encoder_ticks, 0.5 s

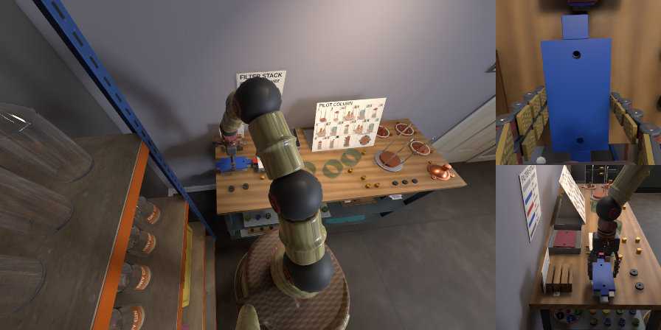R joints -4 36 17 92 0 34 107, 639 47 57, 0 0 -100, -98 21 0, 81. Torso joints 265. Base. Camera 48 169 924, 52 -19 -83, -34 -94 0
1998,2462,2239,3100,2045,2437,3265,81,265,0,0,2048

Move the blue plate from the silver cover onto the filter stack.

2036,2366,2211,3134,2046,2529,3226,73,265,0,0,2048
